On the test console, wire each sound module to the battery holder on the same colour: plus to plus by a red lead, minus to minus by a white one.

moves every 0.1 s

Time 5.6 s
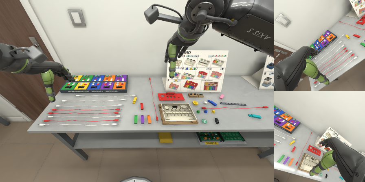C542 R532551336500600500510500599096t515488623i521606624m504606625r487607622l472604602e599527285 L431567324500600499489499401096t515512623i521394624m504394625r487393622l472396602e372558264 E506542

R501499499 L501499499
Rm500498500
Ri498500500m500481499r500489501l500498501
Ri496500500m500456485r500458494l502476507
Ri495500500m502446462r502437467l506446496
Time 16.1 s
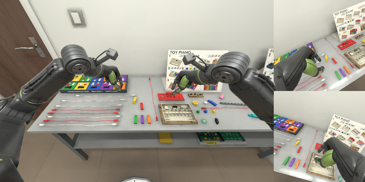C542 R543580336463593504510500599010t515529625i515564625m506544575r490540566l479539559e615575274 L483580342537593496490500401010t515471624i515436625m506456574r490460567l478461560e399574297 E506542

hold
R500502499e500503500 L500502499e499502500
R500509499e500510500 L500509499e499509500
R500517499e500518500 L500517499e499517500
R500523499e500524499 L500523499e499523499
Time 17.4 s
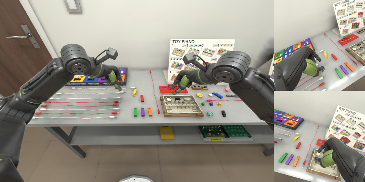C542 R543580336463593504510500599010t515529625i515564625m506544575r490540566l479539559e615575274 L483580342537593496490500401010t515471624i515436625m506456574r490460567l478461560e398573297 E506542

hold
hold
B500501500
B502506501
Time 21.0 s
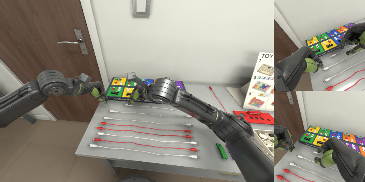C542 R490593332443582503509502600010t515529625i515564625m506544575r490540566l479539559e583589293 L462597334540592494484500401000t515460625i517449626m506456574r490460566l478461560e378574271 E506542

R446517495500500507500e459517504 L488520494t501495499i501504499l501500497
R451520495500500507500e463516500 L493521496t500496499i500501500m500500499l500499499
R467529496 L498521498i500499500m500500501r500500501
R485534497501500502500 L500519499t501493498i501504499m500500501r500500501
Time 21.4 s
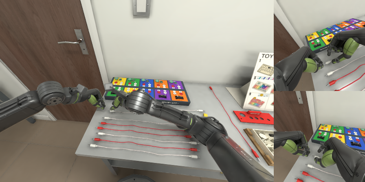C542 R470603330437578502508504600010t515529625i515564625m506544575r490540566l479539559e568597293 L459606332540591493483500401000t515460625i517449626m506456572r490460564l478460558e375573264 E506542

R496524498 L501511500t501494498m500500499r500500499l501500499
L501503500t500495498i500502499
Lt500494498i500504499
L500499499500501500500i500503499m500500499r500499499l500500499
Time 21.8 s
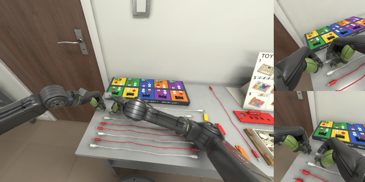C542 R468609330436577503509503600010t515529625i515564625m506544575r490540566l479539559e568600291 L459609332540591493483500401000t514460625i517449625m506456571r490460563l479460557e375574264 E506542

R501499500 Lt501495498l499500500
L501499499500500500500t501494498i501504498m500500499l500500499
Lm500500499r500500499
Lt501495499m500500498r500500498
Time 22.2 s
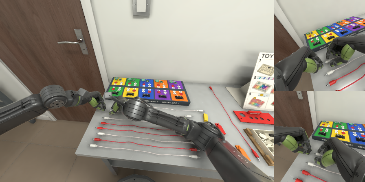C542 R468609330436577503509503600010t515529625i515564625m506544575r490540566l479539559e568600291 L459609332540591493483500401000t515459624i517448625m506456570r490459562l479460556e374574264 E506542

Li501504499
hold
Ll500499499
L502499500t500496498
hold
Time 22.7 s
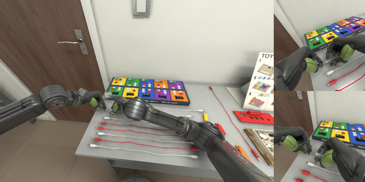C542 R468609330436577503509503600010t515529625i515564625m506544575r490540566l479539559e568600291 L459609332540591493483500402000t515458624i517447626m506456568r490459561l478460555e375574264 E506542

hold
hold
R500503504 L506503502t500496499
R500508508 L511507504
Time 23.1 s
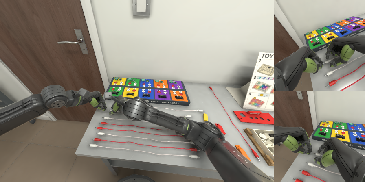C542 R468609331436577503509503600010t515529625i515564625m506544575r490540566l479539559e568600291 L460610333540591493483500402000t515459624i517448626m506456568r490459561l478459555e375575265 E506542

R500510507 L509509504
R501508503 L504508502
R501507499 L502507500
R501506498 L501506499
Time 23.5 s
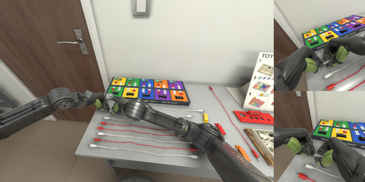C542 R468614333436577503509503600010t515529625i515564625m506544575r490540566l479539559e568602289 L462614334540591493483500402000t514459624i517448626m506456568r490459561l478459555e377578267 E506542

Lt500497499i500504499
hold
R501502499 Lt501497498
hold
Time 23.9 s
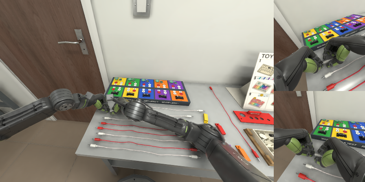C542 R468614333436577503509503600010t515529625i515564625m506544575r490540566l479539559e568602289 L462615334540591493483500401000t514459624i517448626m506456568r490459561l478459555e377579267 E506542

Li501503499
L501501500
L502503501t500496499
Rt499501499 L502503501
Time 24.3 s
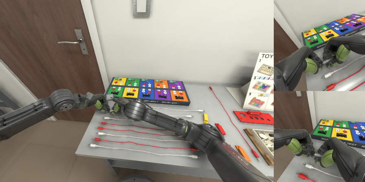C542 R468614333436577503509503600010t515529625i515564625m506544575r490540566l479539559e568602289 L462616334540591493483500401000t515460623i518448626m506456568r490459561l478459555e377579267 E506542

hold
R501502498i500501501
Lt500495499
Li500504499
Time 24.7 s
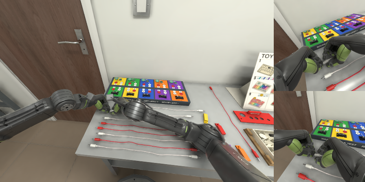C542 R468614333436577504509502600009t515530624i515564626m506544574r490540566l479539559e568602289 L462616334540591493483500401000t514459624i518448626m506456568r490459561l478459555e378579267 E506542

Lt501495499
Li500505498
Rt500499501i499501500 L501500500t501495499
L501502501
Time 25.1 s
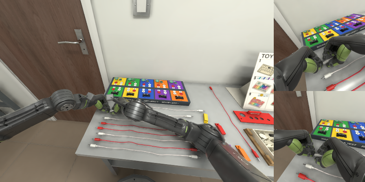C542 R468614333436577504509502600009t514530624i515564626m506544574r490540566l479539559e569602289 L462616334541591493483500402000t514459624i517448626m506456568r490459561l478459555e378579267 E506542

L502504501
hold
L501504500t501494499i501508498
Li500506498
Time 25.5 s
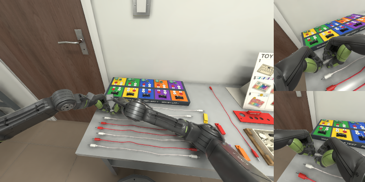C542 R468614333436577504509502600009t515530625i515564626m506544574r490540566l479539559e568602289 L462616335541591493483500402000t514458624i517448626m506456568r490459561l478459555e378580267 E506542

Li501508498
Rt501500500
hold
Lt501495498
Lt500497498i500502499m500500501r500500501l501501501
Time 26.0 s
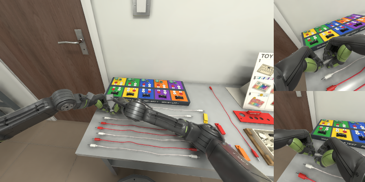C542 R468614333436577504509502600009t516529625i515564626m506544574r490540566l479539559e568602289 L462616335541591493483501402000t515459625i517449626m506456568r490459561l478459555e378580267 E506542

R501502499t500506500i501494500 Lt501495498i501506498m500500502r500500502l501501502
R501501499 Li501505498m500500501r500500501l500500501
Rt500506500i501493500 Lt500498499i500501500m500500501r500500501l500500501
R501500499t499505500i500494500 Li500499500m500500502r500500501l500500501
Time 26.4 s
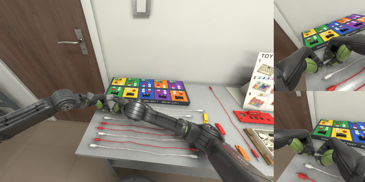C542 R468614333436577504509503600002t516535625i516559626m506544574r490540566l479539559e568602289 L462616335541591493483501402000t515460624i517449625m506456570r490459562l479460556e378580267 E506542

Rt499502499i500497499 Lt500497499i500501500r500500502l500501502
Rt500506497i501493497m500500499r500500499l500500499 Lt500496499i501503499m500501500r499500500l501500500
Rt501511496i502489495m500500497r500500497l501500497 Li501504498m500500498r500500498l500500499
Rt500508498i501492498 Li500503499l500499498
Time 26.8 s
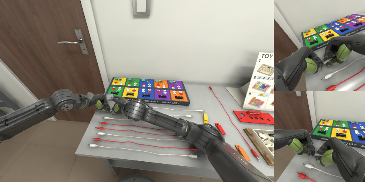C542 R468614333436577503509503600000t515536624i516557625m506544573r490540565l479539558e568602289 L462616335541591493483500402000t515459624i518448626m506457571r490459563l479460557e378580267 E506542

Rt500507498i501494498m500500497r500500497l501501497 Li500503499m500499498
Rm500500497r500500497
Rm500500497l500501498 Lm500500499r500500499l501500499
Ri501492498m500500497r500501498l500501498 L497496500t501493497i502507497
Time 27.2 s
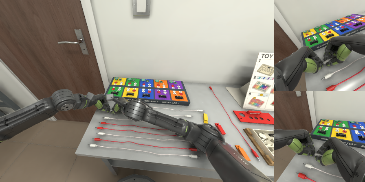C542 R468614333436577503509503600000t515536624i516557625m506544569r490540561l479540555e568602289 L462616335541591493483500402000t515459624i517448626m506456569r490459561l478460555e378580267 E506542

R500499499t501508498m500500497r500501498 L489482501500501500500t501487495i502513495m500500498r500499498l500500498
R500490499m500500497l500501498 L478468505500503500500t501491496i501510496m500500497r500500497l500499498
R500474499m500500497r500501498e497487509 L469461510500505501500t500498499i499502499m500500497r500499497l500499498
R502462501501499499500e498479514 L463458514501508501500t501499499r499499499
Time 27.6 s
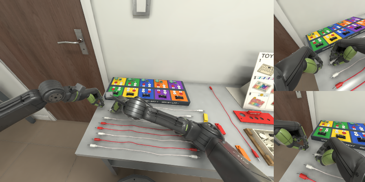C542 R468609333436577503509503600000t515536624i516557626m506544566r490541559l479541553e568600291 L453606337539591491479500402000t514458623i518448625m506456566r490459558l478459553e374572264 E506542

R506460504503496497500e501475515 L459458517501510501500m500500501r499500501l500500501
R513467511507490494500e511474512 L458458518501510502500t501498499m500500502
R521477519511483490500 L458458518501511502500r500500502
R526486524514479487500i502491497r499501499 L468467513501509501500m500500501l501501501
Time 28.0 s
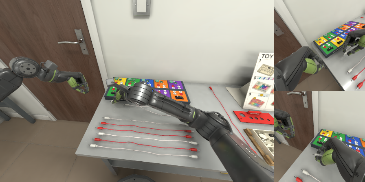C542 R473596337443582502494493600000t515536624i516557626m506544565r490542558l479541552e573589296 L435589345536592487465500406000t514459623i518448625m506456567r490459559l478459554e374568265 E506542

R527490525515478486500 L485483505m500500501
R527491524516477486500t501510497i502490496m500501499l500500499
R527491524516477485500t501512496i501489496r500501499 L501499499
R527492524516477485500t502514495i502488495m500500499
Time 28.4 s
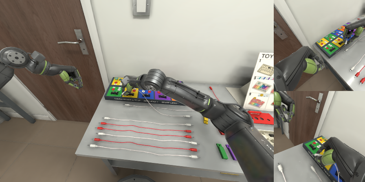C542 R485593348461592507459476588000t514536624i516556625m506545564r490543557l478541552e583579297 L431584346535592486461501408000t514459623i518448625m506456568r490458560l479460555e375567267 E506542

R527493523516477486500t502515495i502486495m500500499
R527493523516477486500t503516494i503484494r500500499
R528493523516477485500i502484494
R528493523516477485500
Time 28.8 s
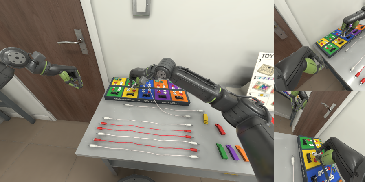C542 R497591359477596518427470562000t514537624i518557626m506545563r490543556l478541551e589571296 L431585346535593486461500408000t514459623i518448625m506456568r490458560l479460555e375568267 E506542

R527493523516477485500t503515495
R527493523516477485500
R528493522516477485500
R528494522516477486500
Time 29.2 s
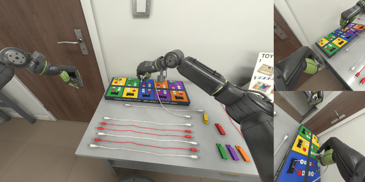C542 R509588370489593535406478528000t514536624i517556626m506545563r490543556l478541551e589567297 L431585346535593486461500408000t514459623i518448625m506456568r490458560l479460555e375568267 E506542

R528495522516477485500
R525501520514478486500
R521511517512482488500t504514496i502487495
R516521511509488492500t503512496i501488495
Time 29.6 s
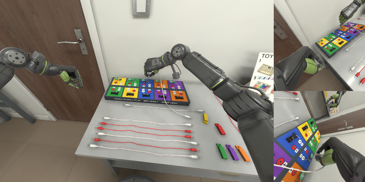C542 R519589380493586551400495495000t515536624i517556626m506545563r490543556l478541551e586565298 L431585346535593486461500408000t514459623i518448625m506456568r490458560l479460555e375568267 E506542

R508528504504494496500t503507498i500493498
R503523500
R500511499m500500501r500500501
R500501499501500500500i501492497
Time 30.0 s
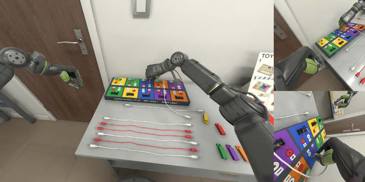C542 R521598381493584554401498490000t516536624i516557626m506545563r490543556l478541551e586570297 L431585346535593486461500408000t514459623i518448625m506456568r490458560l479460555e374567267 E506542

hold
hold
L501499499
R501499499
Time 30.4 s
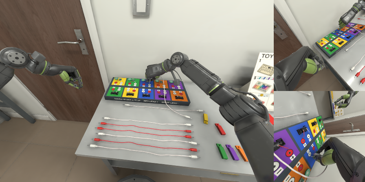C542 R521598381493584554401498489000t516536624i516557626m506545564r490543557l478541551e586570297 L431585346535593486461500408000t514459623i518448625m506456568r490458560l479460555e374567267 E506542

Rt500507498l500500501
R501500499
R500502499501500499500
R500505499502500498500
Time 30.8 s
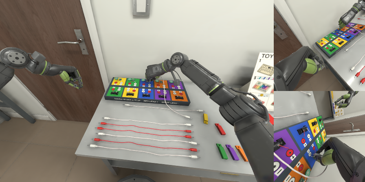C542 R521598381493584555401499489000t516536624i516557626m506545564r490543557l478541552e586570297 L431585346535593486461500408000t514459623i518448625m506456568r490458560l479460555e374568267 E506542

R499506499
R500505500501500499500
R500503500
R501501499
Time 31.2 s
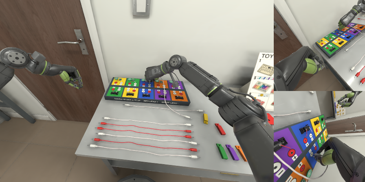C542 R521601381495583556401501489000t516536624i516557626m506545564r490543557l478541552e586571297 L431585346535593486461500408000t514459623i518448625m506456568r490458560l479460555e375568267 E506542

R501501499 Lt501497499
R501501499
R501501499
R500501499
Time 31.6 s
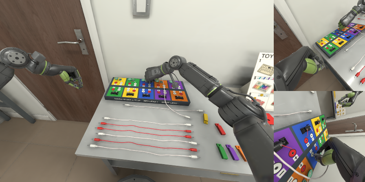C542 R521602381495583556401501489000t515536624i516557626m506545564r490543557l478541552e586572297 L431585346535593486461500408000t514459623i518448625m506456568r490458560l479460555e374567267 E506542

hold
hold
hold
hold
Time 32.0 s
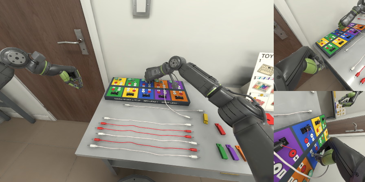C542 R521602381495583556401501489000t515536624i516557626m506545564r490543557l478541552e586572297 L431585346535593486461500408000t514459623i518448625m506456568r490458560l479460555e374568267 E506542

R502499498
R503499497
R503499498
hold
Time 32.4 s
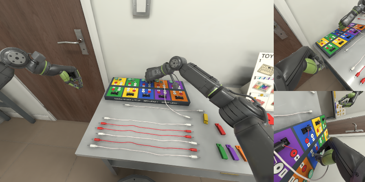C542 R521602381495583556401501489000t515536624i516557626m506545564r490543557l478541552e587572297 L431585346535593486461500408000t514459623i518448625m506456568r490458560l479460555e375568267 E506542

hold
hold
R502500499500503500500t500512496i502489496
R502500498500507501500i502487496r500500499l501500499e506496499
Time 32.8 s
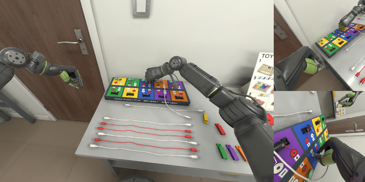C542 R521602381496583556400501491000t515536624i516557625m506545564r490543557l478541552e587572297 L431585346535593486461500408000t514459623i518448625m506456568r490458560l479460555e375568267 E506542

R501501498500510501500t501513496m500500499
R501501498501512500500t502515495i503484494
R500501499501513500500t502518493i503482492
R501501499500512500500t503520492i504479491
